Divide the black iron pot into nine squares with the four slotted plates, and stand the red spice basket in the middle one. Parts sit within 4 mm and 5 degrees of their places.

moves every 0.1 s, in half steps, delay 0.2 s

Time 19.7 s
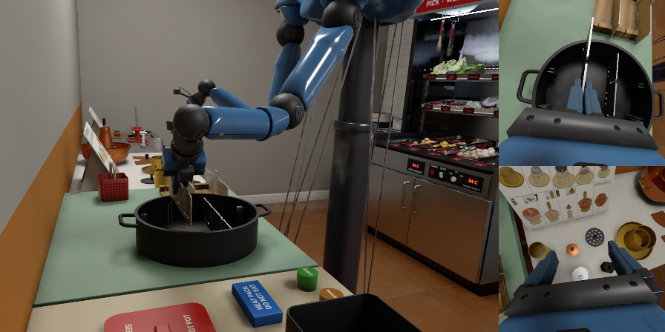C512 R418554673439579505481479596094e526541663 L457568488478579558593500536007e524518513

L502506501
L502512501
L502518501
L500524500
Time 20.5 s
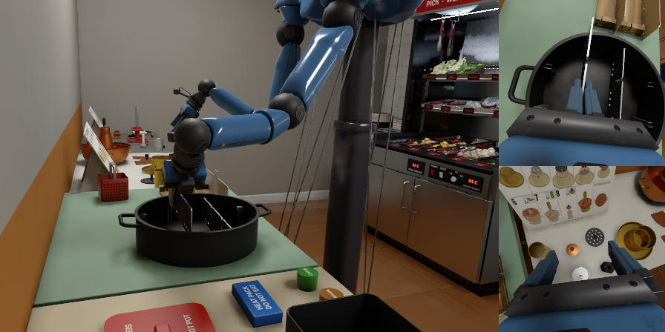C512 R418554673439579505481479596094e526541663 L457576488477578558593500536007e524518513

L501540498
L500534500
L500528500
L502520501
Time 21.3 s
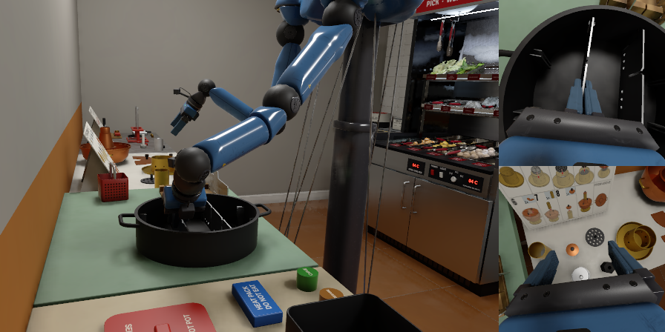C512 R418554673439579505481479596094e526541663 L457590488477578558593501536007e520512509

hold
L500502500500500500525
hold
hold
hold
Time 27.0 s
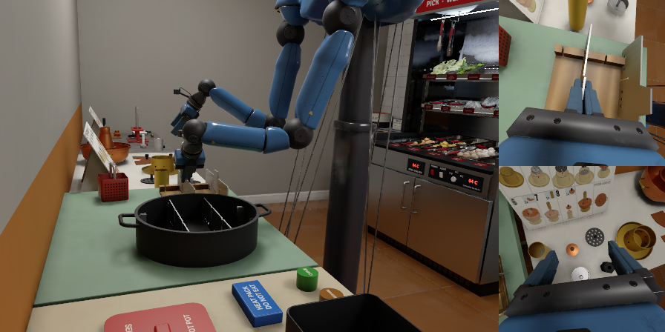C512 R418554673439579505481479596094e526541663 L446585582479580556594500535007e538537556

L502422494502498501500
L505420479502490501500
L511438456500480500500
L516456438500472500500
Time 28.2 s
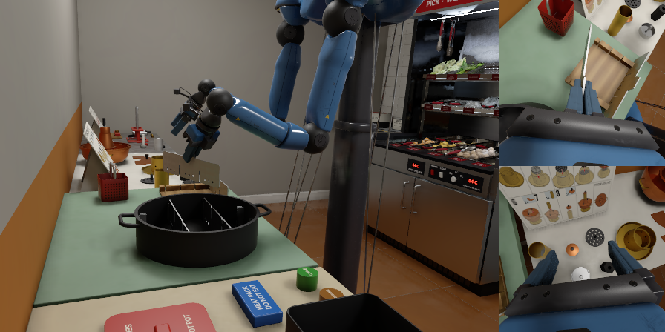C512 R418554673439579505481479596094e526541663 L453561550455580539565500576007e551540553

L522498416500464500500
L522498416500462500500
L522498416499462502500
L522498416497464500500
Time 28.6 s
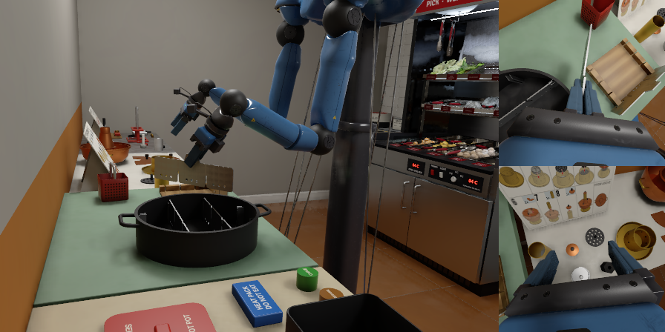C512 R418554673439579505481479596094e526541663 L458561531445580526542499591007e556541553

L523498414500464500500
L525498415500462500500
L525500415500462500500
L525500415500464500500
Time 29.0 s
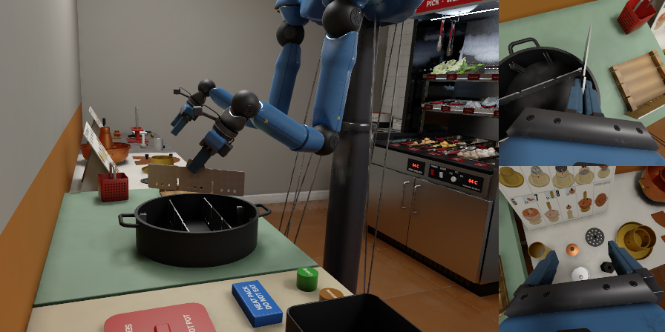C512 R418554673439579505481479596094e526541663 L462561512440580509514500599007e558541552

L525500415500464500500
L524500420498464499500
L523502426498468499500
L520504440499474502500
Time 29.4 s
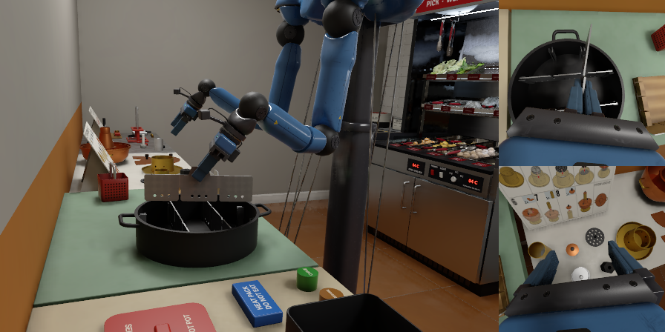C512 R418554673439579505481479596094e526541663 L468562493440580492486499599007e557541550

L514504459499482502500
L509502477498490499500
L503498492500496500500
hold
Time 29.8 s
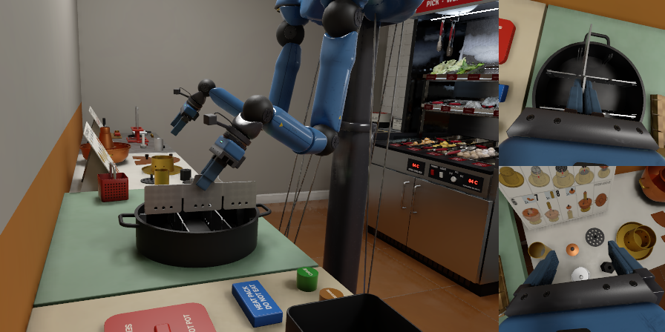C512 R418554672439579505481479596094e526541663 L471563479443580480466500594007e556541548

hold
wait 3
L502496504
hold
L502496501
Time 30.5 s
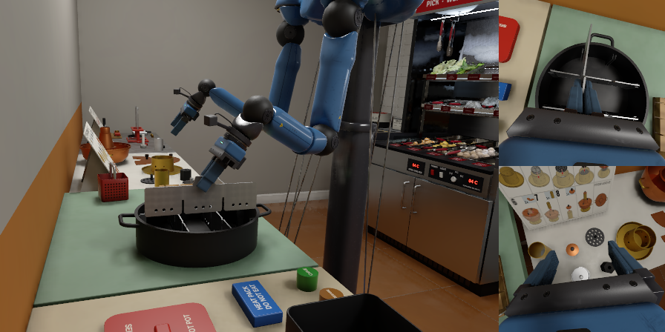C512 R418554673439579505481479596094e526541663 L472564478444580479464500593007e556540547

hold
hold
L501500498
L501504498497498500500
L500512500
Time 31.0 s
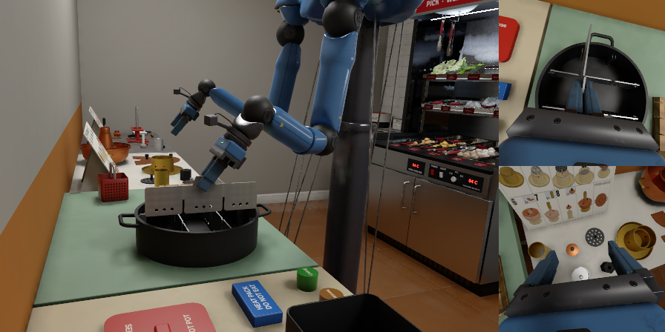C512 R418554673439579505481479596094e526541663 L472564478444580479464500593007e556541548

L502520501500500500500
L502524501
L502530501
L502536501
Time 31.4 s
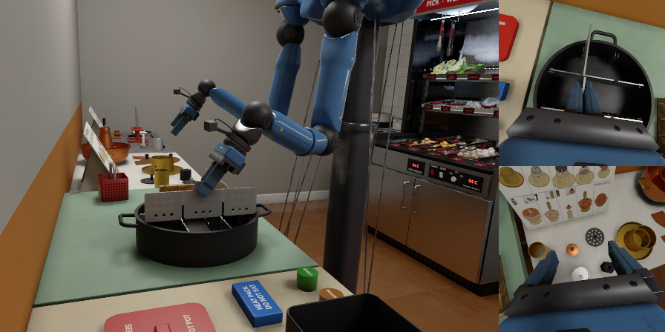C512 R418554673439579505481479596094e526541663 L472568478444580478464500593007e557541548

L502540501
L502542501
L502540501
L502534501
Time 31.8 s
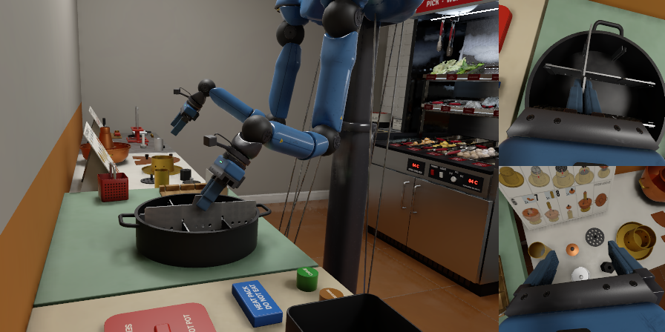C512 R418554672439579505481479596094e526541663 L472577478444580478464500593007e558541550

L502528501
L502520501
L502512501
L502504501
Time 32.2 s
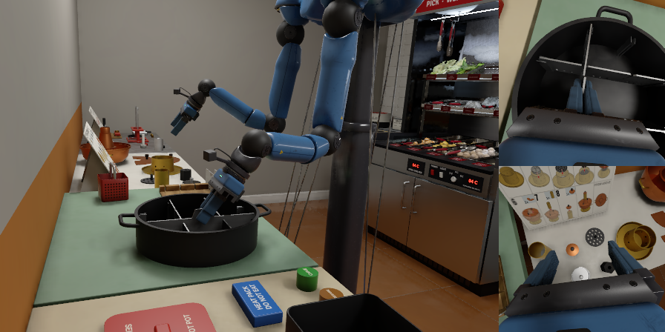C512 R418554673439579505481479596094e526541663 L472585478444580478464500593007e558541550

hold
hold
L500500500500500500525
hold
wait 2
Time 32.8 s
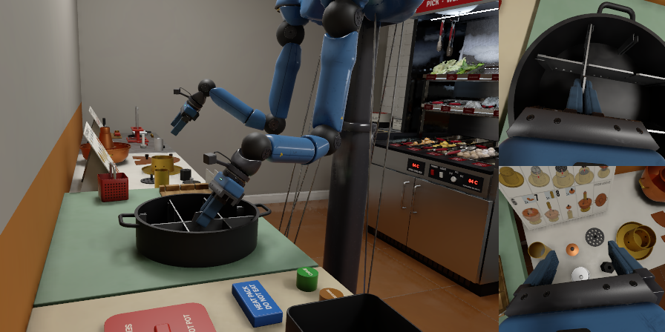C512 R418553673439579505481479596094e526541663 L472586478444580478464500593007e558541550

hold
hold
L502488501
L502470501
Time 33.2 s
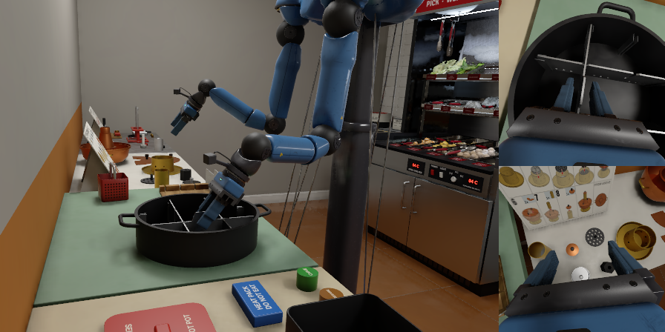C512 R418554673439579505481479596094e526541663 L472586478444580478464500593032e558541550

L499452504500502500500
L499442512500504500500
L498448528500510500500
L496468551500520500500
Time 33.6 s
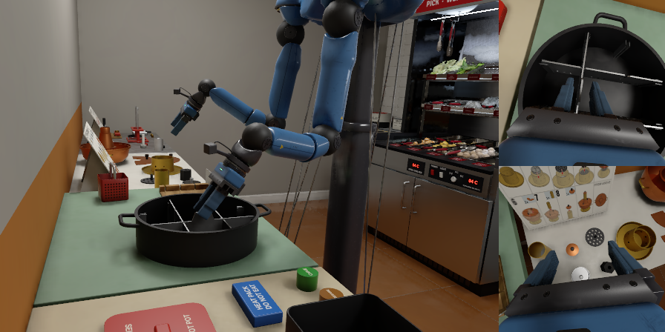C512 R418554673439579505481479596094e526541663 L472578479444580478465501594032e558541550

L497484571500528500500
L497492585501534498500
L496494593501538498500
L495496594500538500500
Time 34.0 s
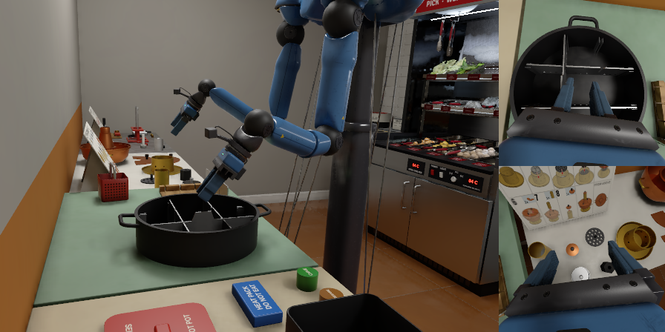C512 R418554673439579505481479596094e526541663 L471572491441580488481501598032e561541553

L495498594500536500500
L498498594500536500500
L498498594500538500500
L498498594501538498500
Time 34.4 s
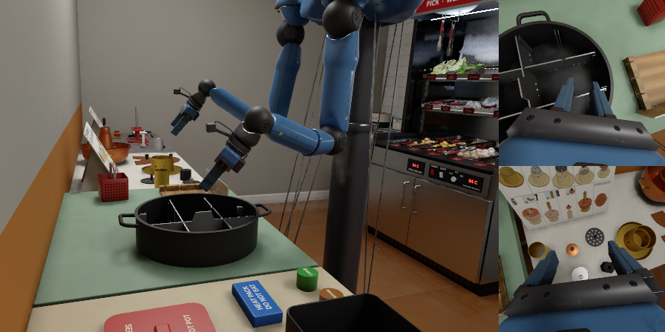C512 R418554673439579505481479596094e526541663 L471571512441580504509501600032e566542558

L496498593503538500500
L498498591502538501500
L499500592500536500500
L501500593501536498500
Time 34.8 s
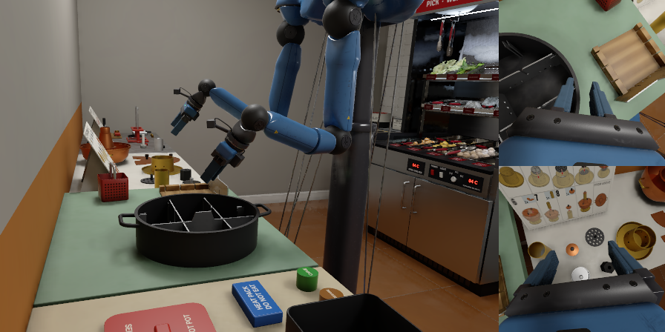C512 R418554673439579505481479596094e526541663 L471571533445580521537501593032e569542561

L501498593501538498500
L499498592500538500500
L498500591500536500500
L499500592501536498500
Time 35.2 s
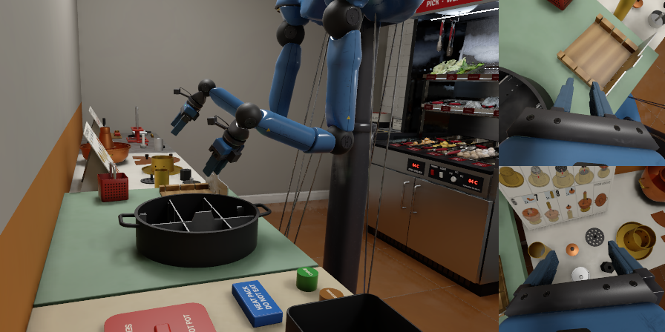C512 R418553673439579505481479596094e526541663 L471571554453581536562501579032e571541561

L500500590501538498500
L500502590501538498500
L501502586503536500500
L501502579502532501500
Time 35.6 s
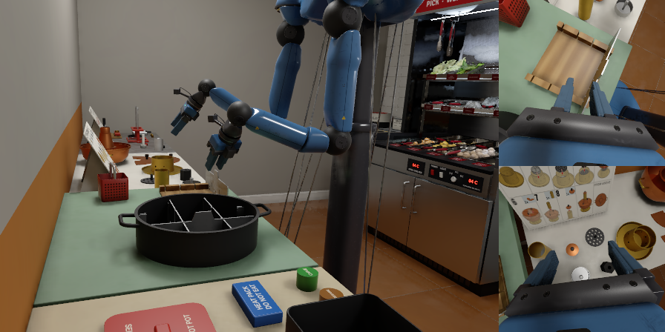C512 R418554673439579505481479596094e526541663 L471571574466582547582500558032e569542559

L501504564500526500500
L501504544501518498500
L500502524501510498500
L500500510
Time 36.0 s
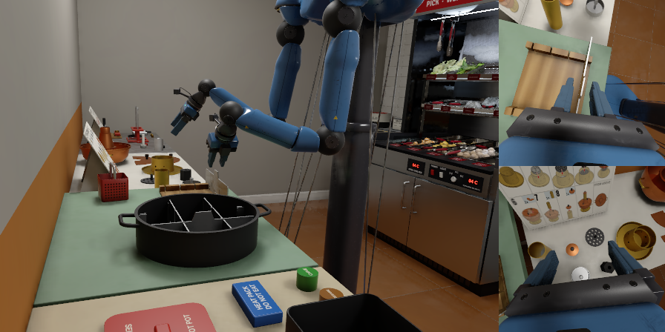C512 R418554673439579505481479596094e526541663 L472572590478582553592500538032e564542558

hold
hold
hold
hold
hold
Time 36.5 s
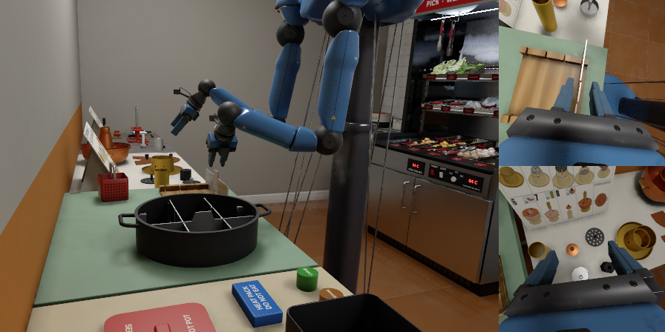C512 R418553673439579505481479596094e526541663 L472572592480581554593500536032e562542558

L498500499
L500500497
hold
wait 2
L500514500
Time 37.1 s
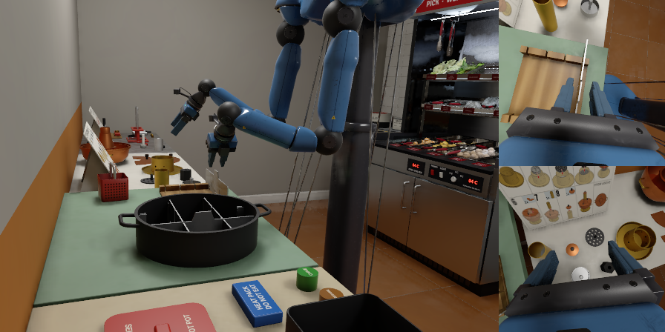C512 R418554673439579505481479596094e526541663 L472572592480581554593500536032e562542558

L500532500
L500546500
L500550500
L500540500
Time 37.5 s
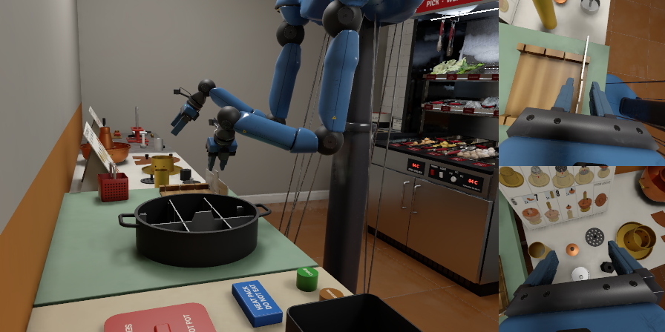C512 R418554673439579505481479596094e526541663 L472577592480581554593499536032e563542558

L500526500
L500514500
hold
hold
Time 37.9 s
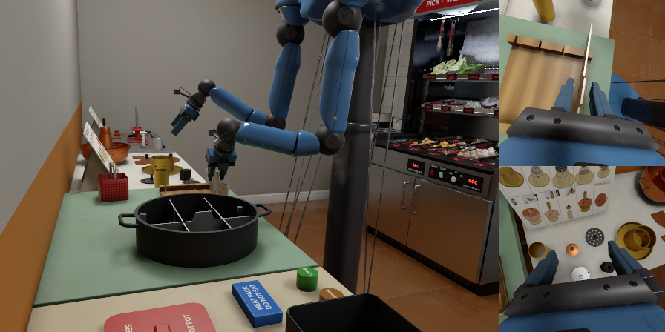C512 R418554673439579505481479596094e526541663 L472585592480581555593499536032e564542558

hold
L503498500500500500468
hold
L500500500
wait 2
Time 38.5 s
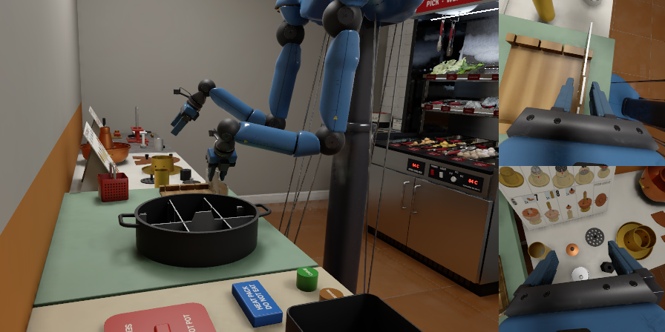C512 R418554673439579505481479596094e526541663 L472585592480581554593500536032e564542558

hold
hold
hold
L500488500
